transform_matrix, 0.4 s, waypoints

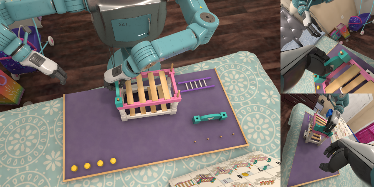R 482 -334 264, 0 0 -100, 58 81 0, 32, tips 15 23 124, 24 70 125, 7 70 126. L 542 -113 228, -1 -3 -100, 7 100 -3, 7, tips 14 -36 124, 23 -57 125, 6 -57 125. Base. Camera 916 -65 876, -45 5 -89, 18 98 -3
right matrix: -0.814 0.581 -0.002 0.482 0.581 0.814 -0.004 -0.334 -0.001 -0.005 -1.000 0.264; gripper: 0.032; thumb: 0.015 0.023 0.124; index: 0.024 0.070 0.125; middle: 0.007 0.070 0.126
left matrix: -0.998 0.066 -0.010 0.542 0.066 0.997 -0.030 -0.113 0.008 -0.031 -0.999 0.228; gripper: 0.007; thumb: 0.014 -0.036 0.124; index: 0.023 -0.057 0.125; middle: 0.006 -0.057 0.125
base: 0.000 0.000 0.000

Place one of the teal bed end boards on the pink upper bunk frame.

right matrix: -0.814 0.581 -0.002 0.483 0.581 0.814 -0.004 -0.334 -0.001 -0.005 -1.000 0.264; thumb: 0.015 0.024 0.124
left matrix: -0.998 0.066 -0.009 0.542 0.066 0.997 -0.031 -0.113 0.007 -0.031 -0.999 0.229; thumb: 0.014 -0.034 0.124; index: 0.023 -0.059 0.125; middle: 0.006 -0.059 0.125
